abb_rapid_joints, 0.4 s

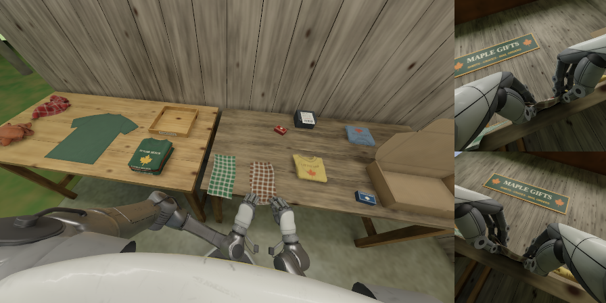R joints -24 22 -37 103 39 33 -23, 418 -164 15, 81 34 -48, 51 0 86, 0, tips 17 42 134, 26 55 135, 6 57 136, -11 51 132. L joints 29 12 -110 71 -72 -92 138, 417 -85 15, 81 -34 -47, -50 0 -86, 0, tips 18 -45 133, 25 -60 134, 7 -59 134, -12 -56 131. Torso joints 840. Base. Head 9 52. Camera 127 10 732, 61 9 -78, 15 -99 0
T_ROB_R: MoveAbsJ [-23.8,22.4,-36.7,102.8,39.2,32.9,-23.0], vmax, fine, tool0;
T_ROB_R: g_MoveTo 0.0;
T_ROB_R: Set_thumb [17.2,42.3,133.9];
T_ROB_R: Set_index [25.5,55.0,135.3];
T_ROB_R: Set_middle [6.3,56.6,135.5];
T_ROB_R: Set_ring [-11.5,51.3,131.7];
T_ROB_L: MoveAbsJ [29.1,12.2,-109.8,71.5,-71.5,-91.9,138.4], vmax, fine, tool0;
T_ROB_L: g_MoveTo 0.0;
T_ROB_L: Set_thumb [17.7,-44.9,132.7];
T_ROB_L: Set_index [24.8,-59.5,134.3];
T_ROB_L: Set_middle [6.7,-59.5,134.3];
T_ROB_L: Set_ring [-11.5,-56.4,131.3];
Set_torso [840.2];
Set_base [0.0,0.0,0.0];
Set_head [8.6,51.6];

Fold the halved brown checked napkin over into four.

T_ROB_R: MoveAbsJ [-27.4,19.2,-31.0,110.0,41.4,19.6,-26.0], vmax, fine, tool0;
T_ROB_R: Set_thumb [19.2,60.0,127.0];
T_ROB_R: Set_index [22.6,44.3,130.6];
T_ROB_R: Set_middle [6.0,50.4,132.4];
T_ROB_R: Set_ring [-11.5,52.1,131.7];
T_ROB_L: MoveAbsJ [29.9,14.8,-108.0,79.3,-67.5,-89.0,134.6], vmax, fine, tool0;
T_ROB_L: Set_thumb [18.5,-58.0,127.1];
T_ROB_L: Set_index [23.5,-52.0,131.5];
T_ROB_L: Set_middle [6.4,-55.6,132.6];
T_ROB_L: Set_ring [-11.5,-56.1,131.3];
Set_base [-0.1,0.0,0.0];
